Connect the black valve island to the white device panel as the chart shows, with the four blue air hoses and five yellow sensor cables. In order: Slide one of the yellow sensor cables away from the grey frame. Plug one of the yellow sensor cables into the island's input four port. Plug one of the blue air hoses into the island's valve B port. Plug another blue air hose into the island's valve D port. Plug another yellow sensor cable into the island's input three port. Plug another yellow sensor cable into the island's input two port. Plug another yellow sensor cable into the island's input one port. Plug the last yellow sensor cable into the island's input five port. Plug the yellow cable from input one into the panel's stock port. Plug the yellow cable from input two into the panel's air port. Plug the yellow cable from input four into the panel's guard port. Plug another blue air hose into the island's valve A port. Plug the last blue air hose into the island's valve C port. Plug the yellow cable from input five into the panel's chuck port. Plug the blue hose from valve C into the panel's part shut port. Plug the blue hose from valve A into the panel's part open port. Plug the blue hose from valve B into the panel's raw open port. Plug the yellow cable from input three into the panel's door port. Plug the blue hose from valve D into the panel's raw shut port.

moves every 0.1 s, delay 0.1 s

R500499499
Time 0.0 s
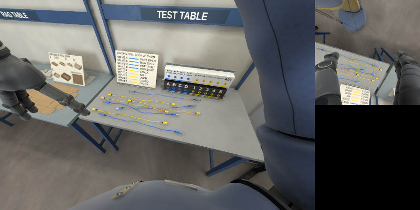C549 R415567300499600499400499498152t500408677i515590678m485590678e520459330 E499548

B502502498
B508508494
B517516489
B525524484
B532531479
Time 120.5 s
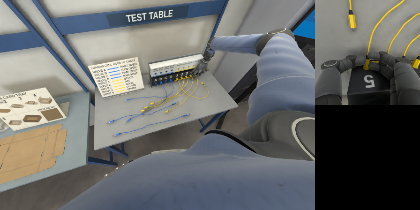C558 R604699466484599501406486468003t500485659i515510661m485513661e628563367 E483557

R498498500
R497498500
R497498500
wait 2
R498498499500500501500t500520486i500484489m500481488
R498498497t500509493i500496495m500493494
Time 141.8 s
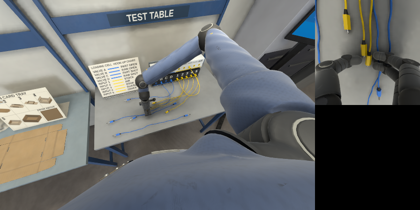C558 R474708367497600509529510405026t500475659i515523660m485524660e564567389 E483557

R494499496501501500500t500505499i500495500m500495500
R489499494500502500500
R491499495495502499500t500505500i500495500m500495500
R497498498490501497500t500503500i500497500m500496500e498499500
R501498500489500497500t500500499i500498499m500498499
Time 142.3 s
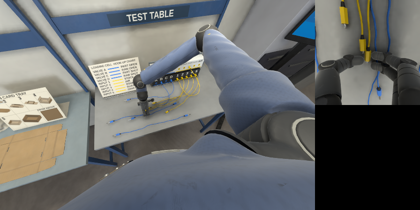C558 R471708365499600504527504404016t500480659i515518660m485519660e561567389 E483557

R503498501490500498500t500505496i500494497m500494497
R507499501494500498500t500500499i500498499m500499499
R510499502t500505498i500496498m500496498
R511499502t500499503i500503502m500502502
R511499502
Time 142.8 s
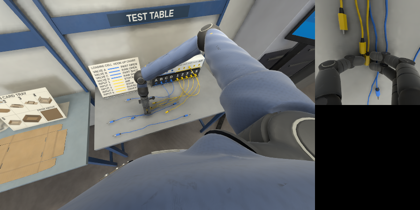C558 R475708366502600492527492404009t500483656i515514658m485515658e563567388 E483557

R510499502t500497503
R508499502
R504499501501500500500t500499500
R499499499503500501500t500500499
R493499497505500501500e496499501
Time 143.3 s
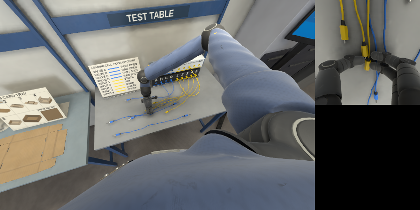C558 R479708367502600493527493404013t500481659i515517660m485517660e568566388 E483557

R490499496506500502500e491498501
R492499497e497502500
R497499499502500500500e501502500
hold
hold
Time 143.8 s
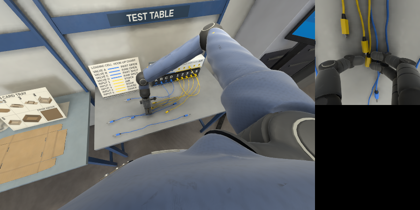C558 R476708367500600500527500404013t500481658i515517660m485517660e566566389 E483557

R499499498500500500500
R499499498
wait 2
R501499499500502500500t500505500i500495500m500495500
R502499499500505501500
R502499498500505501500i500495500m500495500
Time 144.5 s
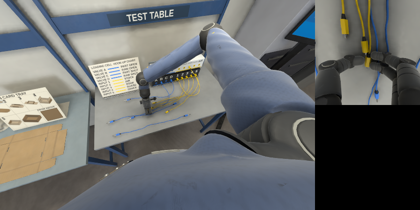C558 R476708367500600500526500403012t500482658i515517660m485516660e566566388 E483557

R502499498500505501500t500499500i500495500m500499500
Ri500495500
Rt500504498i500497498m500496498
Rt500505498i500497498m500495498
Ri500499498m500496498
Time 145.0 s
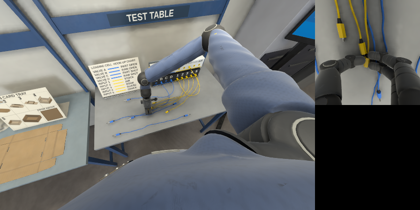C558 R477708367498600500520500402006t500483659i515510660m485513660e568567388 E483557

Ri500498498
Ri500497498m500495498
Rt500505497
hold
R499497499t500506497i500496498m500494498
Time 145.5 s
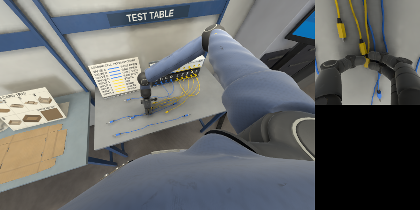C558 R477708367498600500520500402005t500484659i515511660m485513660e568567388 E483557

R500493499
R501487499t500507496i500495497m500493497
R504477501500502500500
R509468506500504500500t500508495i500494497m500493496
R520463514500507500500e530472498
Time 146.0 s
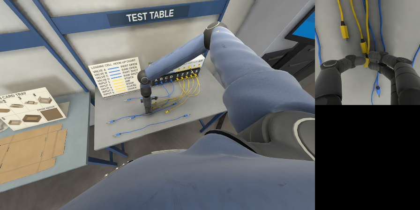C558 R478703367498600500519500402005t500484659i515511660m485513661e571563388 E483557

R532462523500509500500t500509495m500492496
R542465529500512500500
R547469533500514499500t500510494i500493496m500491495
R549472534499515499500
R548473534500516499500t500511493i500492495e549481482
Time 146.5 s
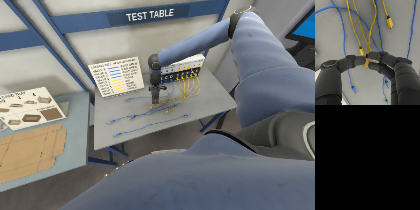C558 R496683381498600501499501400005t500484659i515510660m485513661e594549384 E483557

R548474533500517499500e545482481
R549476533500517499500t500512493m500490495e544486479
R552479532501518499500e546493476
R554481531501519499500t500513492i500491495m500489494e542494476
R555484530500519499500e540494476
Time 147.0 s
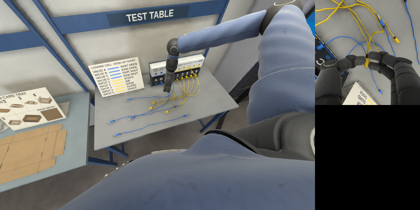C558 R524671399498600501467501406004t500485659i515510660m485513661e621541372 E483557

R556487529500519499500t500514491i500490494e536497476
R556489528501519499500e534500476
R556489527501519499500i500489494m500487493e530500477
R557489527501518499500e524499480
R557490528500518499500t500515490i500489493e521502482
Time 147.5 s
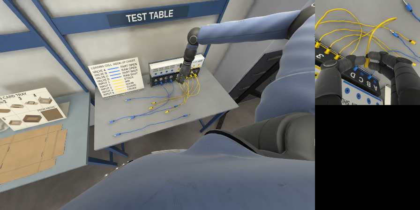C558 R555665416499600502435501424004t500485659i515510660m485513661e640539358 E483557

R557488529501518499500e519501483
R558490527501517499500t500516489i500488492m500486492e516502485
R558489528501515499500e511501489
R557489529501515499500e507500493
R552493534501513498500t500518488i500487492m500485492
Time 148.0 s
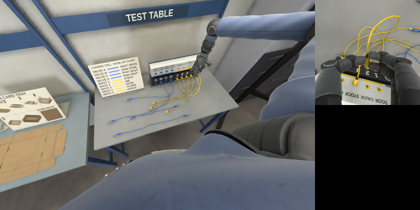C558 R585660430499600502416501446004t500485659i515510660m485513660e650539349 E483557

R545500537500511498500
R527511537500509499500
R510517533501507499500t500519487i500486491m500484491
R500519522
R495515512502501499500
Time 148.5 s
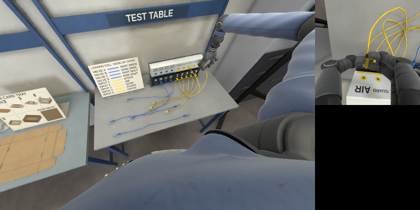C558 R607662450500600501406500466004t500485659i515510660m485513661e645542354 E483557

R496508504t500520486i500485490m500483490
R497502500
R498500499
Rt500521484i500484489m500482489
hold
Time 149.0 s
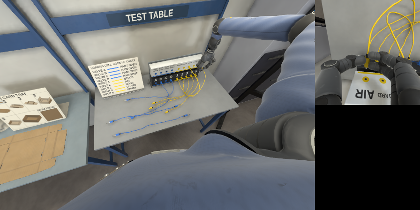C558 R607668455501600502405502468004t500485659i515510660m485513661e642544357 E483557

hold
hold
hold
R499497498
R499497498
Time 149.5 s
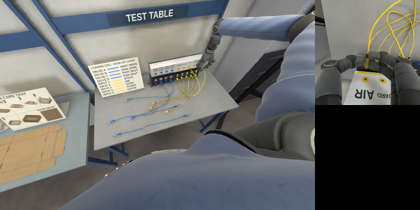C558 R607668455501600503405502468004t500485659i515510660m485513661e642544357 E483557

R499497498
hold
hold
R497498506e488499510
R495497513499499499500
R493497515499498499500
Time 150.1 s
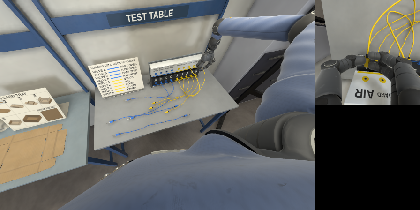C558 R606668456501600503405502468004t500485659i515510660m485513661e641544358 E483557

R494499514
R496498510
R498497505
R499497504
R497498505
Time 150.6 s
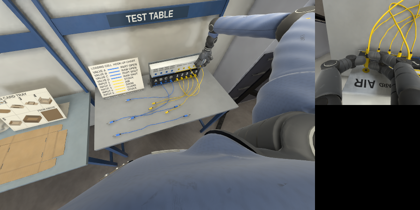C558 R605669463502600501406502466004t500485659i515510660m485513661e634544363 E483557

R496498506
R496498508
R495498510
R495497511
R496497509
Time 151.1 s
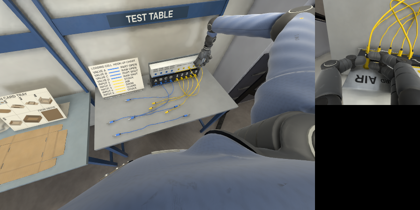C558 R604669466502600501406502466004t500485659i515510660m485513660e629545367 E483557

R496497507
R497497505
R498497502
R498497500
R498497500
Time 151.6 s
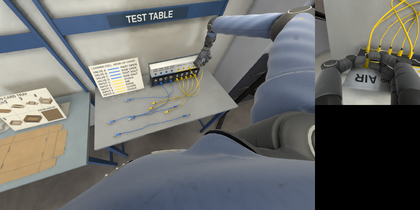C558 R603669467502600502406502465004t500485659i515510660m485513660e630545367 E483557

R498497500
hold
hold
R498497499t500511493i500491495m500490495
R499497497t500500499i500499500m500499500
R499497497500501499500t500498500i500502500m500501500
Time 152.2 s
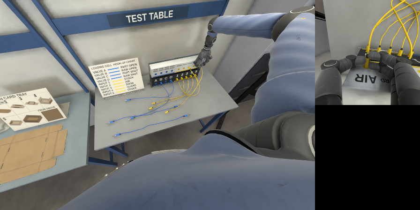C558 R604669466501600502406502465004t500485659i515510660m485513660e631545365 E483557

Rt500497500i500503500m500503500
R499496498t500496500i500505500m500505500
R498495498500500499500t500493500i500509500m500509500
R499494498t500492500i500511500m500512500
R499492498500500499500m500511499
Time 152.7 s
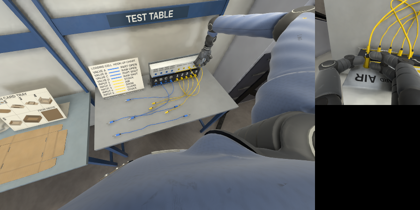C558 R604668466503600503406503466014t500480659i515515660m485517661e631545365 E483557

R500485496t500497500m500504500
R498476493m500499500
R492469486500499500500
R481469478500496500500
R466481470499491500500e505490495
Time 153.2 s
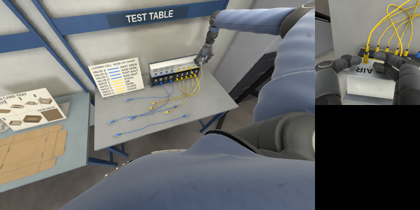C558 R602659463503600503406504465027t500474659i515524660m485525660e635540362 E483557

R452496466499487500500t500501500
R446504465499484500500
R446506465499482501500
R447508465499480501500e493502506
R448511464499478501500e490501508
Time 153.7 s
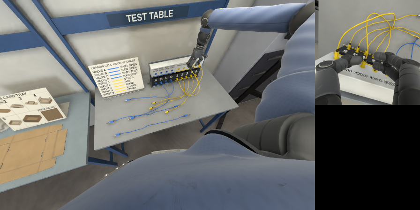C558 R581655448503600504416505446026t500475659i515524660m485524660e638537360 E483557

R450515464499477501500e489506509
R451519464499477502500e487509510
R453522466499477502500e486509511
R455524467499476501500e482510513
R455526466499476501500e480511514
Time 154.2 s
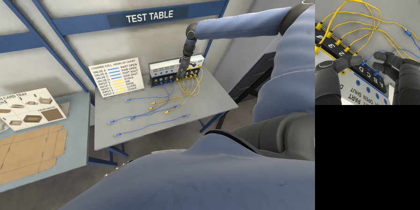C558 R551666428500600504450503414026t500475659i515524660m485524660e631540365 E483557

R455525466499477501500
R454522465499477501500
R453521465499478501500
R452517464499479501500e470511516
R451515464499480501500e466508517
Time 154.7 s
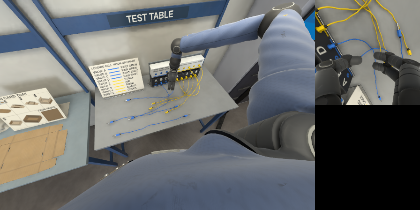C558 R526680410499600502492501400026t500475659i515524660m485524660e617545374 E483557

R451513464499482501500e465509517
R452511465499484501500e462509516
R460515468500487501500e467514512
R468513475500491501500e472513509
R478512482499495500500
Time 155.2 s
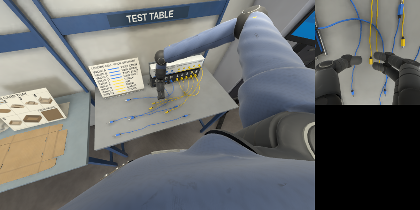C558 R503687393498600500523500403026t500475659i515524660m485524660e597550383 E483557

R485510489500497500500
R492506493
R496501496
hold
R499499498
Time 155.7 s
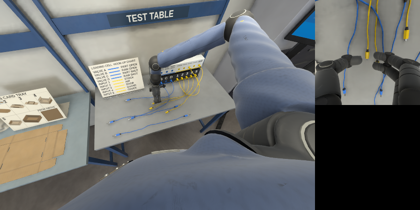C558 R494693386498600500530500405026t500475659i515524660m485524660e589553385 E483557

hold
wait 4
R499499500
hold
hold
R500499498
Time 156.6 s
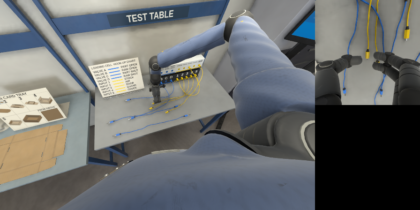C558 R494693386497600500530500405026t500475659i515524660m485524660e589553385 E483557

hold
R499501499
R498506499
R498511499500501499500
R498516499
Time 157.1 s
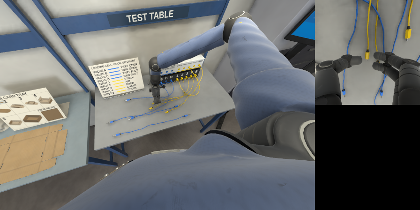C558 R493695386498600499530500405026t500475659i515524660m485524660e589554385 E483557

R498519499501501499500
R498521499501501499500
R499519499
R499516498e495510500
R499511498
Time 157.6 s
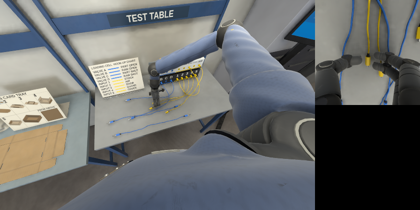C558 R493706386499600500528500404026t500475659i515524660m485524660e585562385 E483557

R499505500
R500502499
R500500499
hold
hold
R499498498500500499500
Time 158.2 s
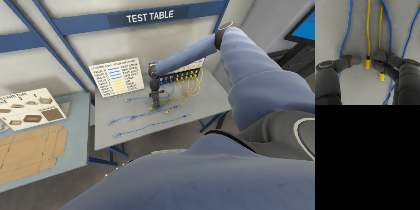C558 R493710386499600500528500404026t500475659i515524660m485524660e584564386 E483557

hold
R499499499
Rt500505500i500495500m500495500
R500499498500500501500
Ri500495500m500495500
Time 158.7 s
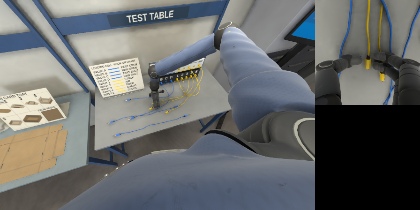C558 R493710386500600500528500404025t500476659i515523660m485523660e583564386 E483557

R499498498500499501500t500503500i500494500m500495500
Rt500503500i500495500m500495500
Ri500495500m500495500
Rt500504500i500494500m500495500
R500499499t500504500i500495500m500495500
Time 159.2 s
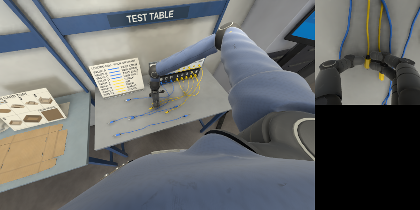C558 R493710386498600500529500404011t500482659i515515660m485515660e584564385 E483557

Rt500504500i500494500m500495500
Rt500500499i500499499m500499499
Rt500509495i500493496m500492496
Rt500517488i500486491m500485491
R499498499500500501500t500523484i500482488m500480488
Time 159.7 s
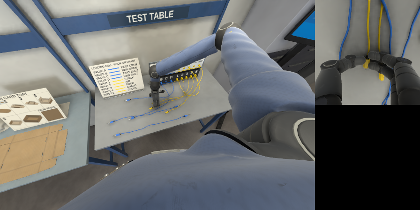C558 R493710386498600500529500404005t500484659i515510661m485513661e584564385 E483557

R499495499
R500491499500500500500
R501483500500501499500
R503473501500503499500i500482488
R510463505500506500500
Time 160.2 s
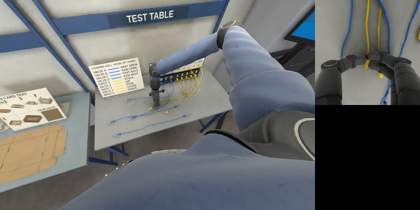C558 R493706386498600499529500404003t500485659i515510660m485513661e586562385 E483557

R520458511500510500500e527473494
R529456517500513500500
R536457522500515499500
R539459525500517499500
R539461525500519499500e540481483
